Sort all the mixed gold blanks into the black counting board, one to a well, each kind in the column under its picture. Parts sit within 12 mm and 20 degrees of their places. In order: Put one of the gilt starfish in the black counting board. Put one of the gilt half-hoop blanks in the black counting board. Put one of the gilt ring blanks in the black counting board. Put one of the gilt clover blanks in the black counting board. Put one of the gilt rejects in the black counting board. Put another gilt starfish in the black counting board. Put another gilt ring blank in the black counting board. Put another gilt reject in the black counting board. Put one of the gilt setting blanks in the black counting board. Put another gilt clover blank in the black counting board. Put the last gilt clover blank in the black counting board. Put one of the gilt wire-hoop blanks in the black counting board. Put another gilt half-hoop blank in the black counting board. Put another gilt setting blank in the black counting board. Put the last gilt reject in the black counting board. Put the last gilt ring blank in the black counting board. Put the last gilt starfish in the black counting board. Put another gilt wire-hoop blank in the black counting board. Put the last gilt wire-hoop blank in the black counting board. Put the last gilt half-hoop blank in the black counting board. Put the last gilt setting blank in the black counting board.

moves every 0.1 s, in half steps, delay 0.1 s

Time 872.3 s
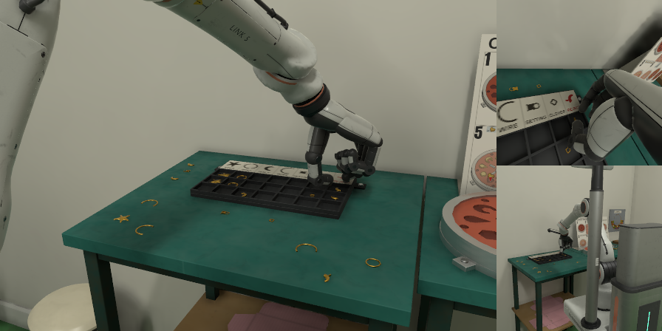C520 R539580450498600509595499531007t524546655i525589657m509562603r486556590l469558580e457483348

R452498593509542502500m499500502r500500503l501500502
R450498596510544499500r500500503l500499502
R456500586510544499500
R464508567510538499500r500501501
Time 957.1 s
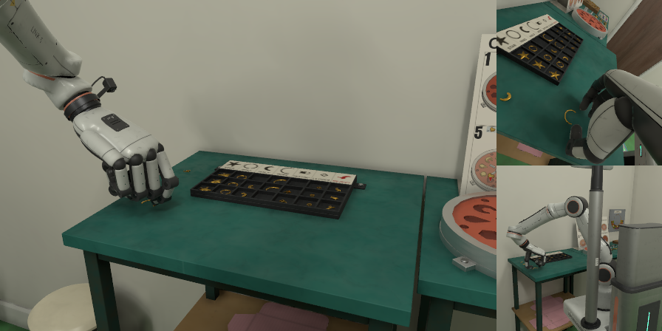C520 R446584438504600505590499456019t524538654i524595657m509562605r486557594l470555584e426480350

R515510517501496502500
R511514512
R505512503
hold
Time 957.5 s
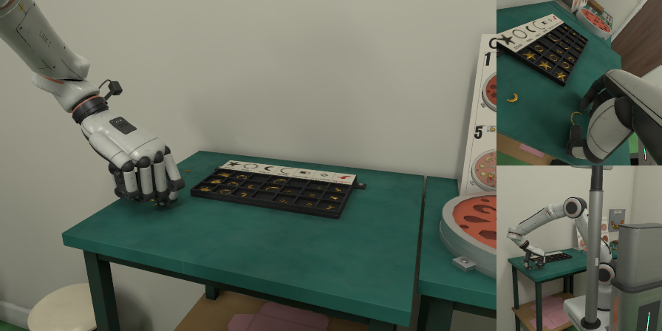C520 R448586440503600505590499457019t524538654i524595656m509562605r486557594l470555584e427481353

hold
hold
Rt500506500i500495500
hold
hold
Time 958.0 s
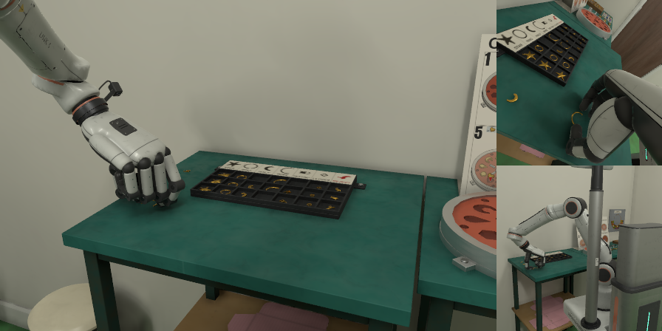C520 R448587440504600506590499457013t524542654i524592656m509562605r486557594l470555584e427481353

Ri500496500
Ri500496501
Rt500501500i500496501
Rt500498500i500499500
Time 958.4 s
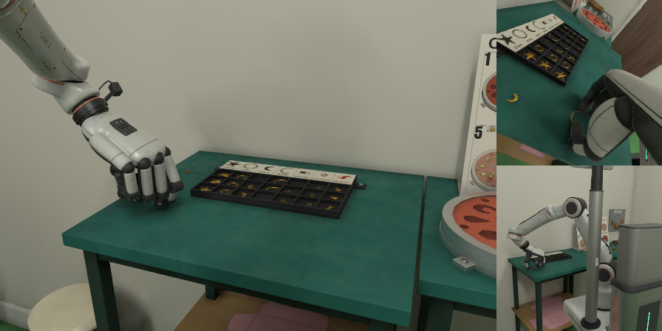C520 R448586440504600506590499457010t524543655i525589656m509561605r486557594l470555584e427481352

Rt500500499m500500497r500501497l501500498
Rm500500496r500500496l501501496
Rt500502500i500497500m500500495r500500496
Rm500500496r500501496l500501497
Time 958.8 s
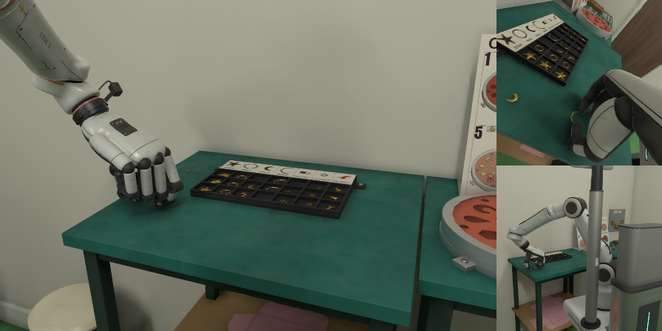C520 R448587440503600506590499457010t524543654i525588656m509562601r486557590l470556581e427481353

Rm500501496l500501498
Rr500501497l500500498
R499496498
R499488498
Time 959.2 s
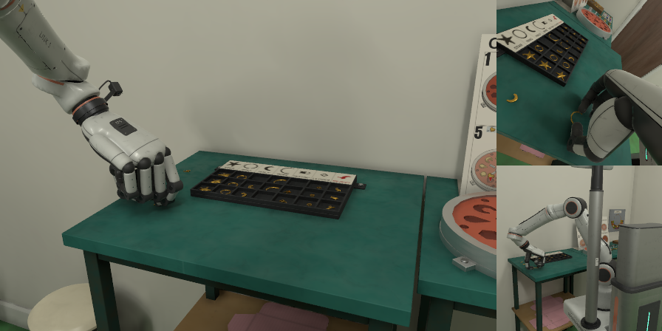C520 R448586440503600506590499457011t524543655i525588657m509563597r486558587l469557578e427481352

R509486496
R527488491
R554494484
R577496478
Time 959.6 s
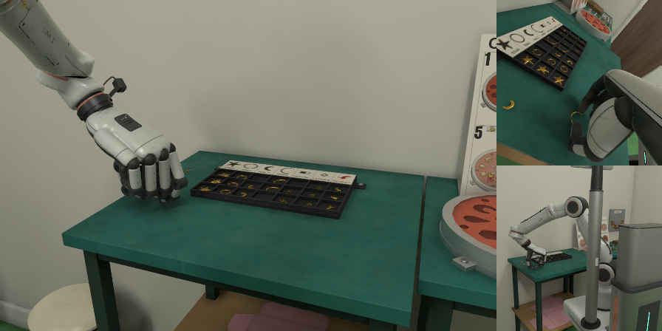C520 R454584439503600506590499457011t524543655i525587657m509563597r486558586l469557578e429480350

R597498475502498499500
R608498472
R616492470
R618488469499500498500
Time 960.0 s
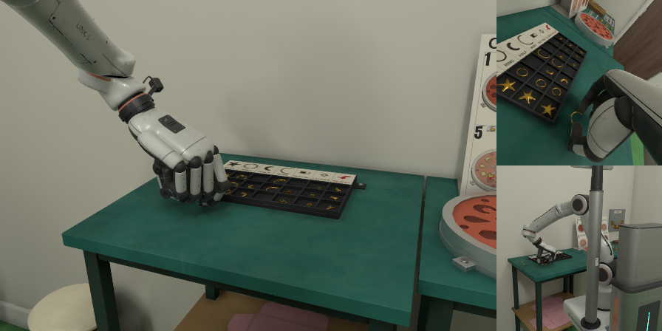C520 R473584434502600506591500458011t524543655i525587657m509563597r486558586l469557578e434478346

R610484478
R597484491
R579486508
R556494525
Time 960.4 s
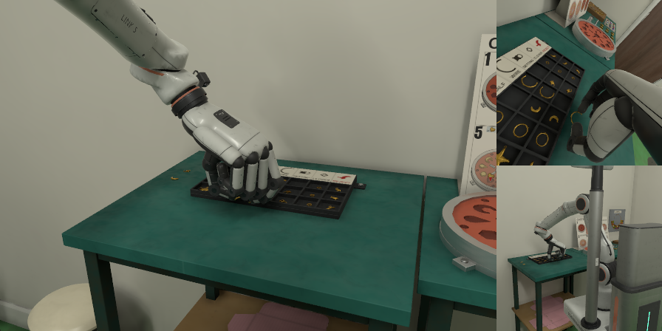C520 R498581431502600506591501458011t524543655i525587657m509563597r486558586l469557578e441477344

R535498532501498496500
R521498532
R511500520
R504506509
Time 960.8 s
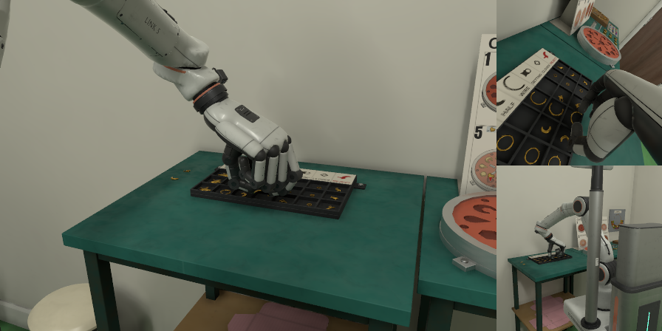C520 R503581437503600506591499459011t524543655i525587657m509563597r486558586l469557578e443480349

R500506500
hold
hold
Ri500499499
